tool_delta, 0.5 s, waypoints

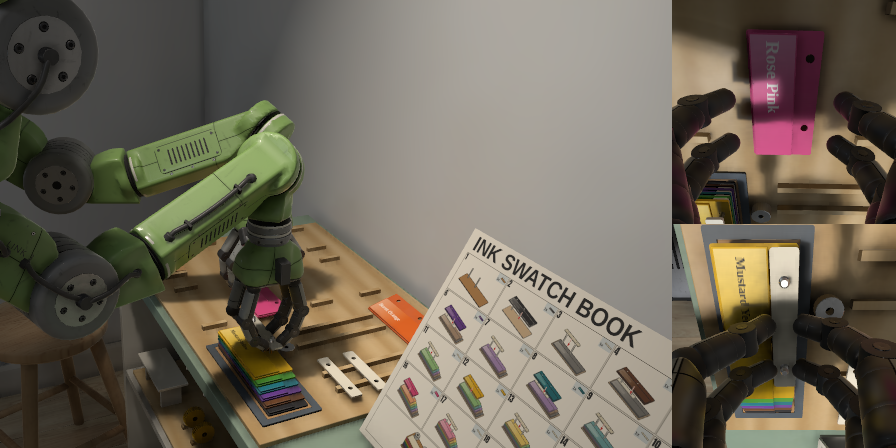R -68 567 957, 0 100 0, 86 0 50, 10, tips 19 -12 145, 18 14 146, -18 13 145, -18 -13 145. L -93 573 1138, 0 100 0, 88 0 48, 68, tips 18 42 147, 18 -42 147, -18 -42 147, -18 42 147. Base. Camera 1368, 2 38 93, 100 -5 0

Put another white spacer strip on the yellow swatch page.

R501500503500500500490t500513494i500480491m500481492r500518492 L500500500500500500501t500501500i500499500m500499500r500500500 B500500500
